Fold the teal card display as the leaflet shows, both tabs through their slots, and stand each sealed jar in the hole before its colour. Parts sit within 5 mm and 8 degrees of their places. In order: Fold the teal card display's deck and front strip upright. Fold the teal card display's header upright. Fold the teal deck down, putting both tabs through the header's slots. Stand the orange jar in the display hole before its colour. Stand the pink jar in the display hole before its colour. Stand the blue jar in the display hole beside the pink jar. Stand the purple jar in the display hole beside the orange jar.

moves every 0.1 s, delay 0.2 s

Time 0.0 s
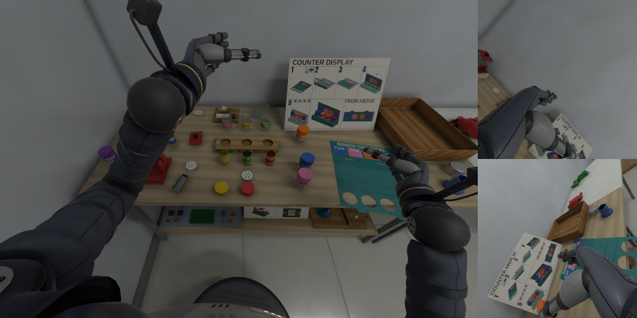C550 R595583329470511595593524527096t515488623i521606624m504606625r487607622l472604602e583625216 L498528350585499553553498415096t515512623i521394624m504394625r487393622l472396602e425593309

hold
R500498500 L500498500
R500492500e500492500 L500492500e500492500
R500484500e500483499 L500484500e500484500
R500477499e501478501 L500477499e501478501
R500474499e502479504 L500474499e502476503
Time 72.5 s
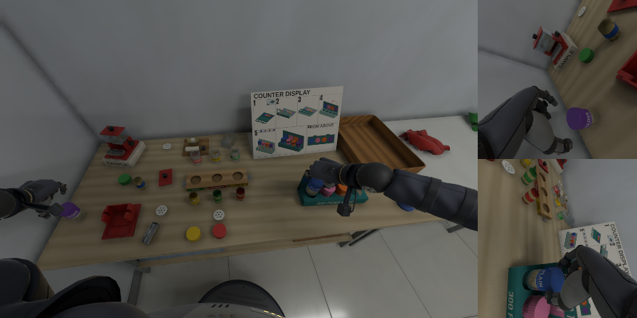C550 R569631336524592530422500562027t515517624i515573625m506545563r490543556l478542551e631562254 L347633317460592498504500400047t515496624i515411625m506457574r490460566l478461559e362538231

R500510501t501518497i502483496 L500525502t500492500i500507500m500500499r500500499
R499514501t501516498i502484497 L500518501t500498500i500504500m500500501r500500501l500500501
R500519500t501514498i502486497 Lt500490500i500505500
R500519499t501513498i501487498 Lt500497500i500505500
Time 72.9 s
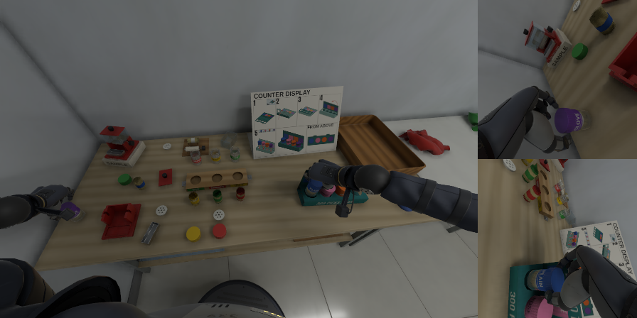C550 R569634337524592530422500562027t515517624i515573625m506545563r490543556l478542551e630563254 L347643318460592498504500400036t515488624i515419625m506456573r490460565l479461559e361543235

R500517499t501512498i501489498 Lt500497500
R501512500 Lt500497500i499504500
Rt501511499i502490498 Lt500499500i500501500
R499501500 Lt501491499i501509499m500500499r500500498l500500499
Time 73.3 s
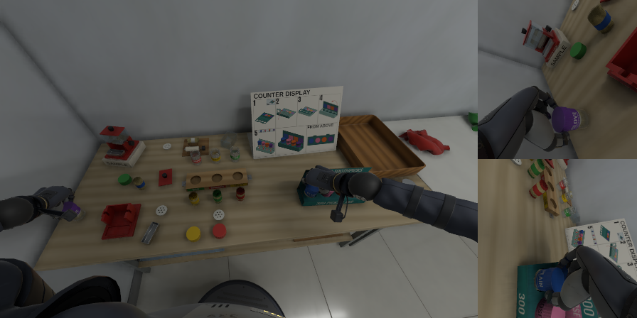C550 R569642337524592530422500562028t515516624i515573625m506545563r490543556l478542551e629567255 L347643318460592498504500400029t515484624i515424625m506456574r490460566l479461560e361544236

Lt501483497i502517497m500500497r500500497l500500497
R500500500t501513498i501488498 Lt501479495i502521495r500500497l501500497
Rt501515498i501487498 Lt501480496m500500497r500500497
Rt501511498i501490498 L500496500m500500497r500500497l501499498
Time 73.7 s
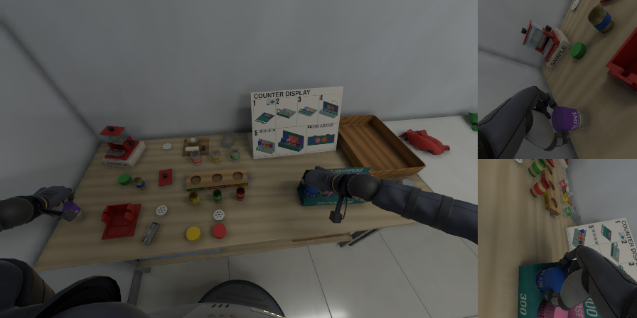C550 R569643337524592530422500562028t515516625i516573625m506545563r490543556l478542551e629568255 L347643318460592498504500400026t515482624i515426625m506456572r490460564l479461558e361544236

Rt500504500i500497500 L500478500t501482497i502518496m500500497r500500497l500500498
Rt500499500i500501500 L501458500t501484497i502516497m500500497r500500497l500500498e504482480
R501500499t500498500i500502500 L506448502t501486497i502514497m500500497r500500497l500500498e505480478
R503498498t500501500i501500500 L513451505500501500500t501487498i502513498m500500497l500499498
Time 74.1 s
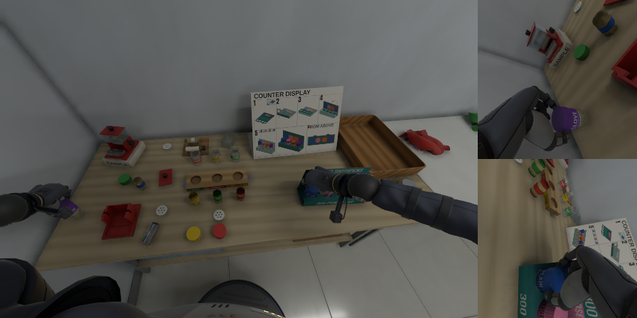C550 R569643337524592530422500562029t515515625i515573626m506545563r490543556l478542551e629568255 L347637318460592498504500400025t515482624i515426625m506456568r490460561l479460555e362542234

R502487498t500499500i500501500 L527466512500507501500t501488498i502512498m500500497r500499497l500499498
R501475496t500496500i500504500 L540482517500512501500t500489498l500499498
R501466488t500491500i500511500m500499505r500500503l501498502 L546493521500514501500i501512498m500499498
R501464479t500498500i500505500m500499506r500499504l501497503e511479481 L548499521500514500500r499499499l500499499
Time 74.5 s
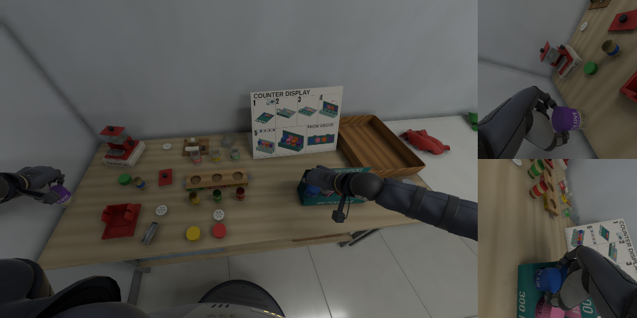C550 R569639336524592530421500562031t515514625i516575626m506545563r490543556l478542551e629567255 L355619322459591501497500400026t515482624i515426625m506456564r490459558l479459552e363535228

R501463476t500493500i499509500m500500506r500498507l500499504 L549501520500513500500t501488498
R501465478t500496500m500500506r500499504l500499503 L549500521501513501500
R500479486m500500505r500500504 L548500521501513501500t501487498i502513498r500498499
R500493496m500500504r500500502l500500502 L548500522500513500500
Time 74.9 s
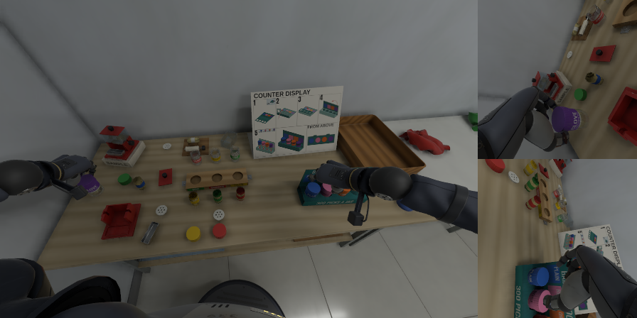C550 R570623328524592531422500562043t515507625i515586626m506544569r490541562l478540555e634559247 L376618331459591510477500403026t515482624i515426625m506455563r490458556l478458551e362538236

Rm500500502r500500502 L548501522500513500500
Rr500500502l501500502 L549501522501513500500
Rl501500502 L548500521501513501500t501488499i501512498
R500500499r500499501 L548499520500513501500
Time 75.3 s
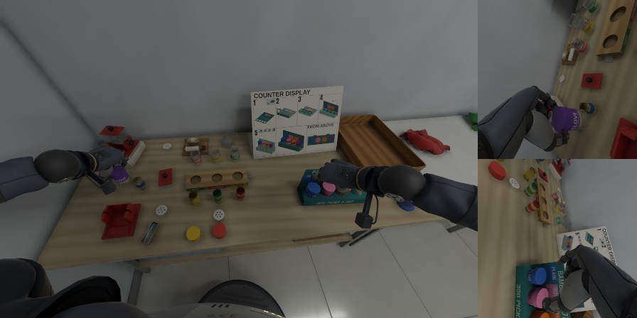C550 R570619325524592530422500562047t515504625i515589626m506544574r490541564l478539557e635556243 L397618341461590518458500409026t515482624i515426625m506455563r490457556l478458551e361544248

Rl500500502 L548499521500513500500
Rl500500501 L545500520500513500500t501493499i501507499
L528500512501508500500t500496499i500504499m500500501r500501502l501500501
L509500504m500501503r500501503l501501502
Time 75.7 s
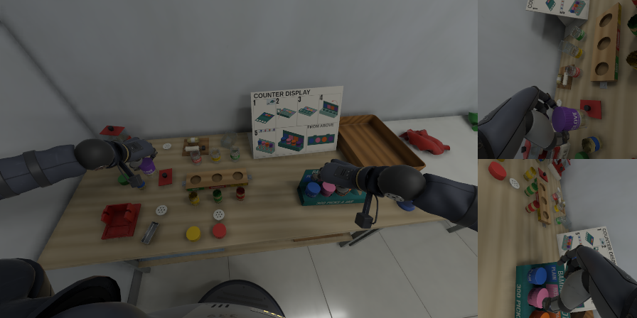C550 R570619325524592530421500562047t515504625i515589626m506544574r490540566l479539559e635556244 L419618350465590525441500419026t515482625i515426625m506455563r490457556l478458551e364552264

Lt500495499m500501504r500501503l501501503
L499500498500500500500t501492499i501508499
Lt501487498i502512498m500499500r500500499l500500499
Lt501483497i502517497m500499498 B500500499
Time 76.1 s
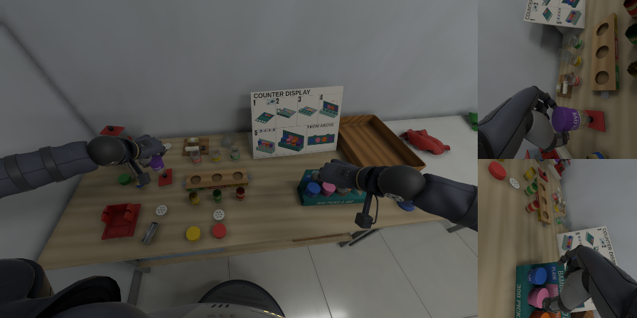C550 R570620325524592530422500562047t515504625i515589626m506544574r490540566l479539559e635556244 L423618352466590528438501422027t515483624i515426625m506456566r490458559l479459553e366555269

Lt501481496i502518496m500500497r500499498 B500500490
Lt501481496m500500497r500499498l500499499 B499500472
R501500499 L501499500t501483497i501517496l500499499 B498500454
Lt501484498i501515497 B498500443
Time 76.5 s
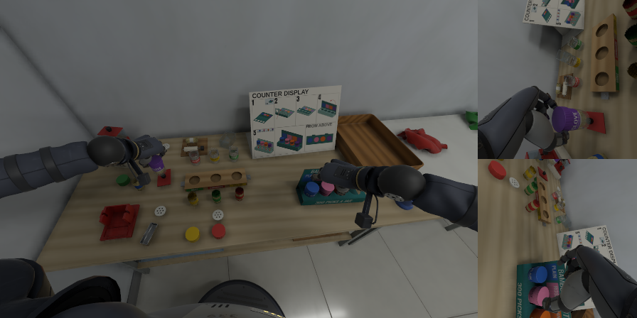C550 R570620325524592530422500562047t515504625i515589626m506544574r490540566l479539559e635556245 L423619352466590528437500422025t515482624i515427625m506456564r490457557l478459552e365555267

R503500499 L503498500t501485498 B498500441
Lt501489498i502511498 B498500447
Lt500494499i501505499 B498500460
Lt500496500i501504500m500500502r500501501l501501501 B499500479
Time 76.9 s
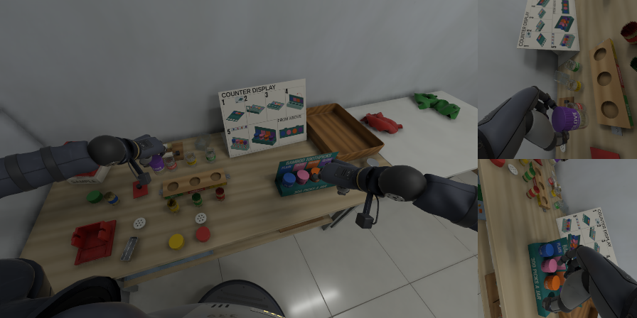C550 R570620325524592530422500562047t515504625i515589626m506544574r490540566l479539559e634556246 L424618352466590528437500422026t515482624i515427625m506455563r490457556l478458551e364555266

R498500500 L497500499m500500503r500501503l501501502 B500500490
R498500501 Lt501493499i501507499 B500500487
Lt501491499i501509499m500500501r500500501 B500500473
R501500499 L502500500t500494499i500505499 B500500458
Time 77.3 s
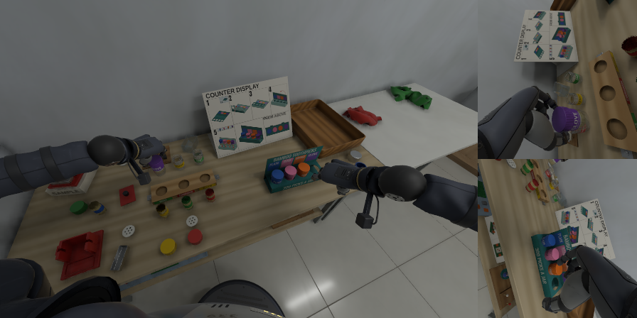C550 R570620325524592530421500562047t515504625i515589626m506544574r490540566l479539559e635556244 L423618352466590528438500422027t514483625i515426626m506456565r490458558l479459553e366555269

L503499500m500500501 B500500445
R502500499 Lt500495499r500500501l500500501 B500500436
Lm500501502 B500500431
L500500500t501492499i501507499m500501500 B500500428
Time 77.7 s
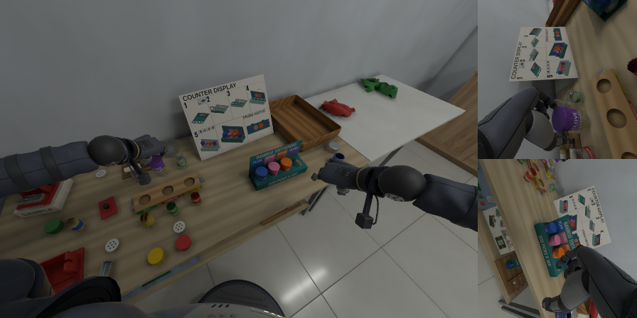C550 R570620325524592530422500562047t515504625i515589626m506544574r490540566l479539559e634556247 L424618352466590528437500422027t514482624i515426625m506455566r490458559l479459553e364555266

R500500499 Lt501490499i502510499m500500499r499500499l500500499 B500500427
R501500499 L501500500t501487498i502512498m500500497r499499498l500499498 B500500429
Lt501486498i502514498r500499497 B500500434
R500500500 Li501514497m500499498l500499498 B500500442
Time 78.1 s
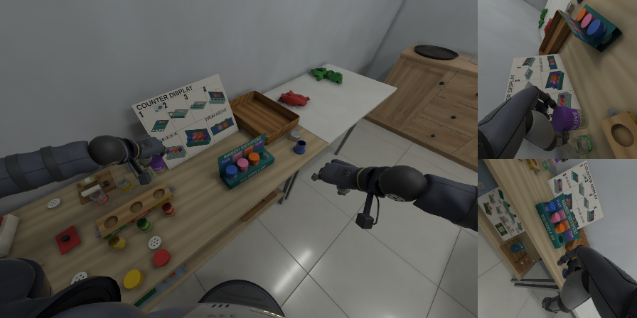C550 R570620325524592530422500562047t515504625i515589626m506544574r490540566l479539559e634556247 L424619352466590528438500422026t515482624i515426626m506456566r490458559l478459554e364555266

Lt500492499i500509499m500499498 B500500453
L498500499t500496499i500505499m500499500l501500500 B500500466
R498499500 Li500504499m500500502r500501502l501501502 B500500480
Lm500501503
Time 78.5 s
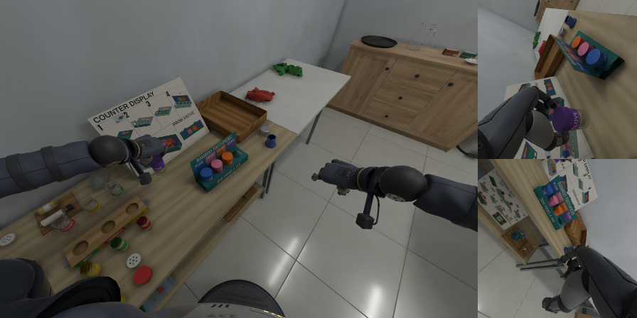C550 R570620325524592530421500562047t515504625i515589626m506544574r490540566l479539559e634556245 L424619352466590528438500422026t515482624i515426626m506455563r490457557l478458551e365555268

R498500501 L498500499t501494499m500501503r500501503l500501502
R499500501 Lt501490499i501509499m500500501r500500501
Lt501487498i502513498m500500499r500499499l500500499
L501499500t501484498i502516497m500499497r500499498l500499498
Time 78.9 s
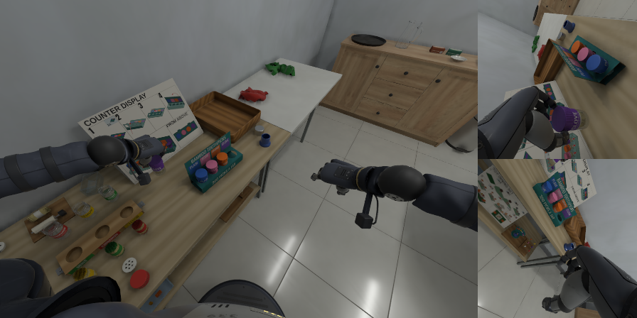C550 R570620325524592530421500562047t515504625i515589626m506544574r490540566l479539559e635556243 L423619352466590528438500422026t515482624i515426625m506456567r490458559l478459554e366555269

Lt501484497r499499497
Lm500499498
Lt500491499i501509499l500500499
Lt500496499i501505499l501500500
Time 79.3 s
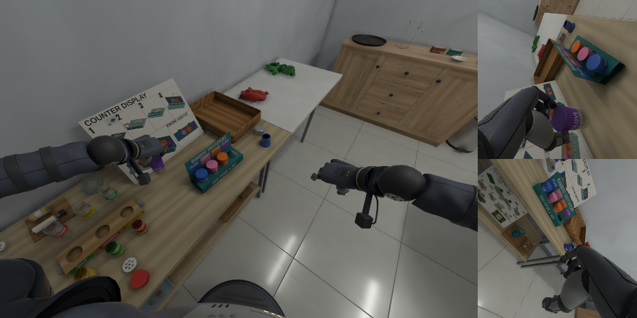C550 R570620325524592530422500562047t515504625i515589626m506544574r490540566l479539559e634556244 L423618352466590528438500422025t515481624i515427625m506455564r490457557l478458552e365555269

Lt500496500m500501502r500501502l501501501
L504495501500499500500m500501503l501501502
L515480506500496500500t500493499i500506499m500501503r500501502
L527467512500493500500t500489499i500509499m500500501
L534464515500491499500t501488498i501510498m500500498r500499499l500499499
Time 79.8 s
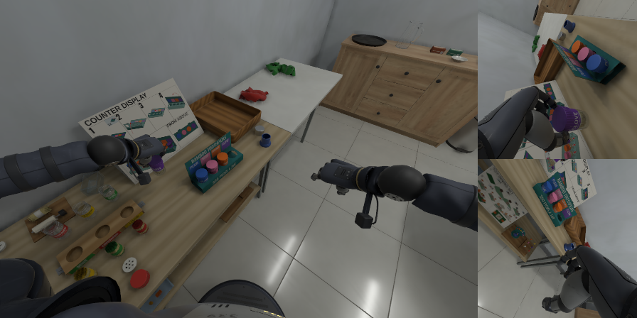C550 R570620325524592530422500562047t515504625i515589626m506544574r490540566l479539559e635556244 L424618352466590527438500422027t515483625i516427625m506456565r490458558l478459553e366555269

L538469517500490499500t501487498i501512498r500499498
L542477518499489500500t501488498m500499498r500499498l500499498
L545486519499488500500t501489498m500499498
L547493520500488500500t501490498i502510498r500499499e546508550
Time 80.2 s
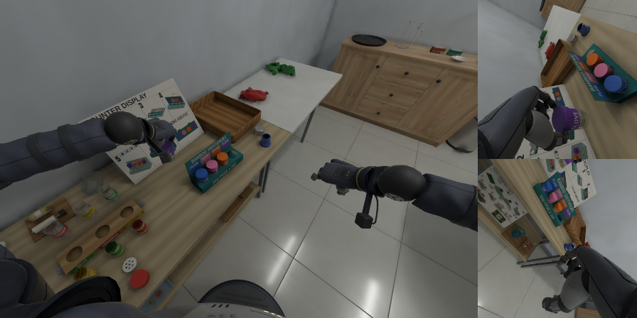C550 R570620325524592530422500562047t515504625i515589626m506544574r490540566l479539559e635556244 L437604358464590523448501414025t515481624i515427625m506456565r490458558l478459552e373559284

L547498521500488500500t501492499i502509499e549506545
L547499521500488499500t500494499i501507499m500501501e552505540
L547501520500488499500t500492499i500508499r500501501l501500501
L547503520500488500500t501490498i501510498r500501500
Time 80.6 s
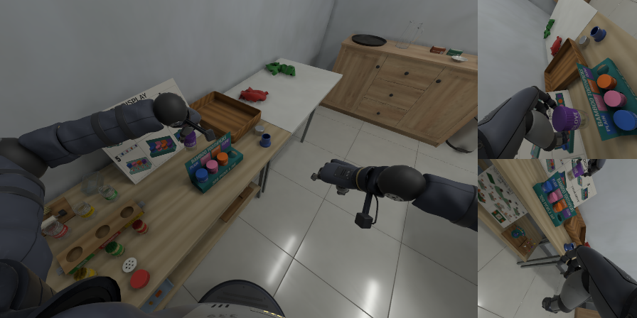C550 R570620325524592530422500562047t515504625i515589626m506544574r490540566l479539559e635556243 L457600366461591515464500407026t515482624i516427625m506455563r490457556l478458551e393563305

L547507520501488500500t501489498i501511498l501500500
L544515519501489499500i501510498m500499499l500500499
L540523517500490499500t501489499i501511498r500499499
L534532516500491499500
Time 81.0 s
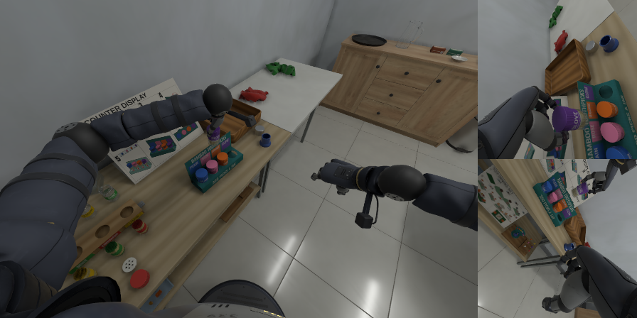C550 R570619325524592530422500562047t515504625i515589626m506544574r490540566l479539559e635556243 L478602375459591507482500402025t515482624i515427625m506456564r490458557l479458552e417565318

L526537515501492499500e537512501
L512538513501495500500i501510498
L500536512t500491499i501509499
L492535511t500492499i501508499
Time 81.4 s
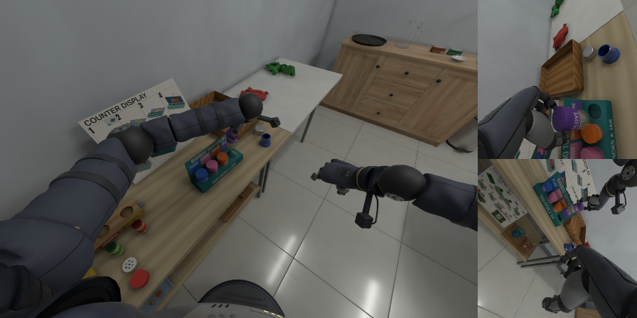C550 R570619325524592530422500562047t515504625i515589626m506544574r490540566l479539559e634556243 L493614381460592501497500400026t515482624i515427625m506455563r490457556l478458551e438570321

L489529510
L493516506t500493499i501507499m500501501r500501501l500500501
Lt500495499i501506499m500501502
Li500505499m500501503r500501502l501501502
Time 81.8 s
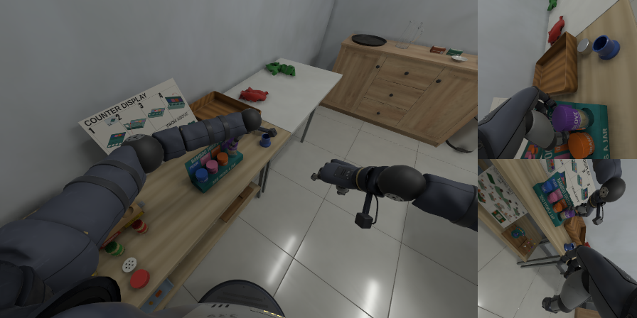C550 R570620325524592530421500562047t515504625i515589626m506544574r490540566l479539559e635556243 L491629386459591500498500400026t515482625i515426625m506455563r490457556l478458551e441576320

Lr500501502l501501502
L499500499m500500502r500501502l501501502
Lt500492499i501507499
L500502501t501490499i502510499m500500499r500499499l500500499
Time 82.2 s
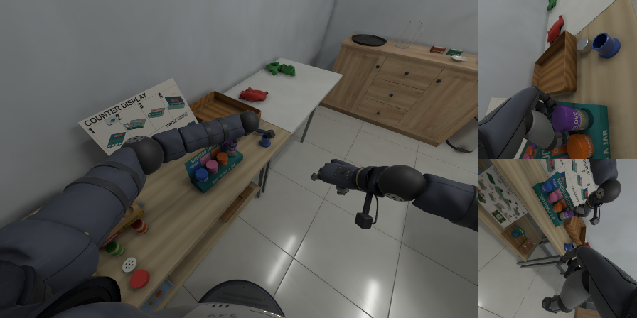C550 R570620325524592530422500562047t515504625i515589626m506544574r490540566l479539559e634556244 L491630387460591501498500400026t515482624i515426625m506456566r490458558l478459553e441577319

L501505503t501488498i502511498m500500498l500499498
L501508502t501488498i501512498m500500497r500499498
L501511501t500492499i500509498m500499498r499499498
L501515500t500496499i500505499r500500499
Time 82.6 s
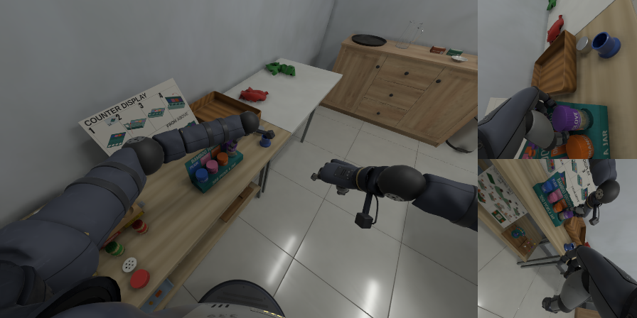C550 R570620325524592530422500562047t515504625i515589626m506544574r490540566l479539559e635556244 L491631387460591501498500400025t515482624i516427625m506456565r490458558l478459553e441577319

L500519500t500496500m500500502r500501501l500500501
L500519500t501494499m500501503r500501502l501501502
L500517500t501492499i501506499
L500510500t501490499i501508499
